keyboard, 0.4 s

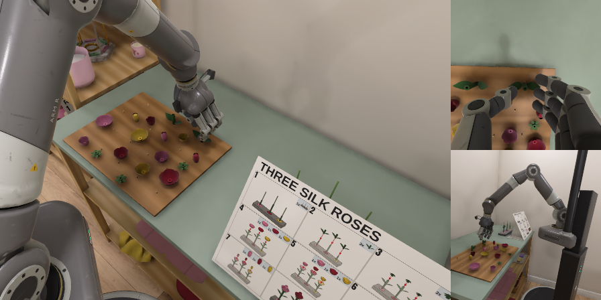R -54 680 718, 16 98 11, 76 -6 -64, 31, tips 0 -28 176, 30 26 178, 0 26 178, -30 25 178. Camera 764, 2 74 67, 100 -3 0

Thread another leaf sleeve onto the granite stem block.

> d1 f25 w1 e1 x22 thumb 0 6 -1 index 0 -5 0 middle 0 -5 0 ring 0 -5 0
